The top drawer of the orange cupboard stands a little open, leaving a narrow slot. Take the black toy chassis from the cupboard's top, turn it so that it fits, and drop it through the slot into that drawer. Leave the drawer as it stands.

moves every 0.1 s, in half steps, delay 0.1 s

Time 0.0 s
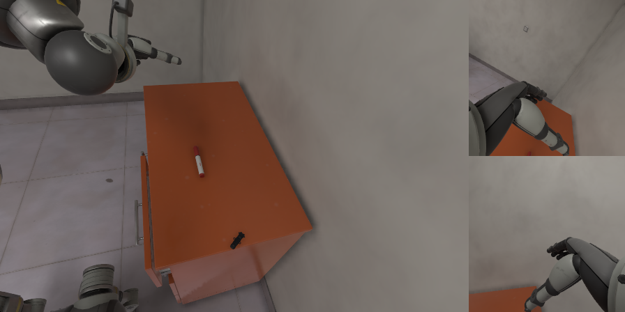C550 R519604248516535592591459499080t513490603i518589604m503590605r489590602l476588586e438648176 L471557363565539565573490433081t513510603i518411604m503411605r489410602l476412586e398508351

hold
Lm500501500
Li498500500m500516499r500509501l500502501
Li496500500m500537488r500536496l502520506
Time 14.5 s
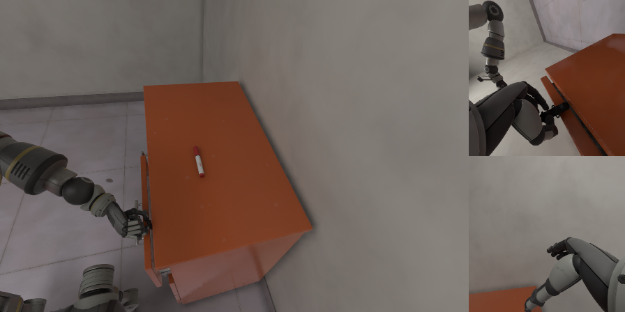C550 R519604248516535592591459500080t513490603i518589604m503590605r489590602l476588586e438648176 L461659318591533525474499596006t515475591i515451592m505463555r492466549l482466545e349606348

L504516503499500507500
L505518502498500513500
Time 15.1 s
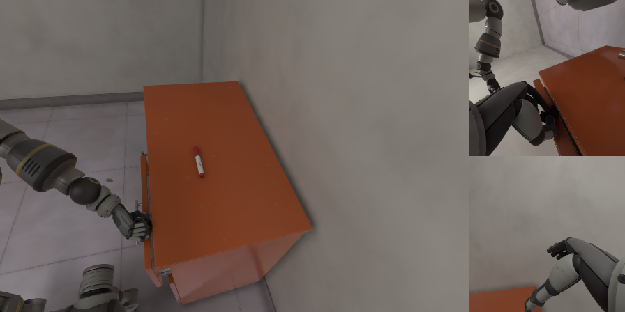C550 R519604248516535592591459499080t513490603i518589604m503590605r489590602l476588586e438648176 L462665318586546524474499596006t515475590i515450592m505462555r492466549l482466545e355605353

Lt500495498i501506498m500500499r499499499l500499499
Lt500494498i501507497
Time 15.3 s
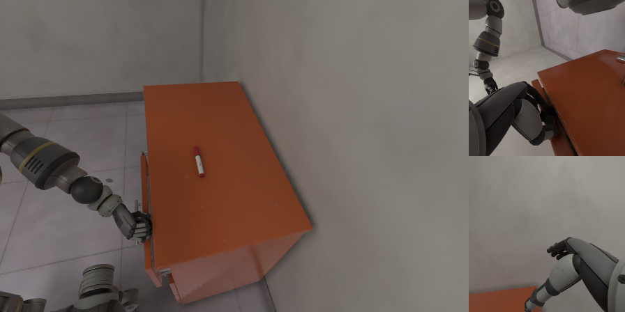C550 R519604248516535592591459499080t513490603i518589604m503590605r489590602l476588586e438648176 L462666318584549523474499596006t515475590i515450592m505463555r492465549l482466545e357604356

Lm500500498r500499498l500499499
Li501506497m500500499l500500499
L503500501t500498499i500502499m500500501r500500501l500501500
L501502502t500501500i500499500l500500501
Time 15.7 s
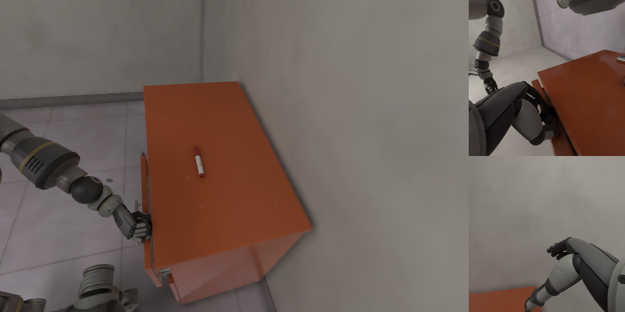C550 R519604248516535592591459499080t513490603i518589604m503590605r489590602l476588586e438648176 L462666318584549523474499596006t515475590i515450592m505463553r492464548l482465543e357604356

Ll500500501
Lt500502500i500499500
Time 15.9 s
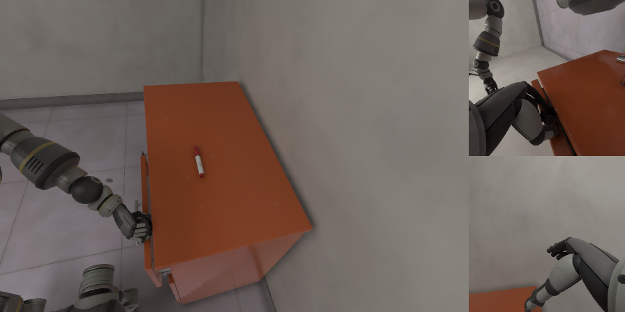C550 R519604248516535592591459499080t513490603i518589604m503590605r489590602l476588586e438648176 L462666318584549523474499596006t515475590i515450591m505463554r491464549l482465544e357604356

Li500498500
Lt499504500i499496500
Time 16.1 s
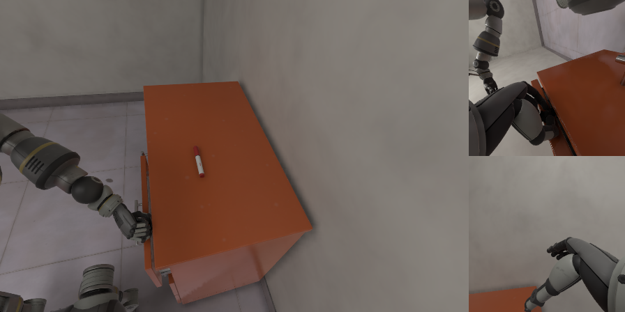C550 R519604248516535592591459499080t513490603i518589604m503590605r489590602l476588586e438648176 L462666318584549523474499596008t515476590i515450591m505462555r491464549l481465544e357604356

Lt499508501i499490500m500501502r500500501l500500501
Lt497512501i498487500m500501504r500502503l500500502
